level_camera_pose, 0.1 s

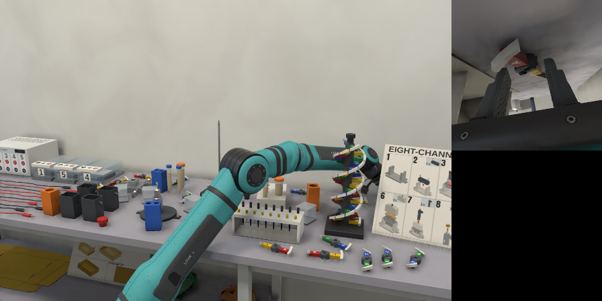R 652 567 1375, 65 69 -31, 42 0 91, 41. Base. Camera 590, 0 25 97, 100 1 0
R663642594565569469542500591041 B500500500

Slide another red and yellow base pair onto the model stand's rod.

hold
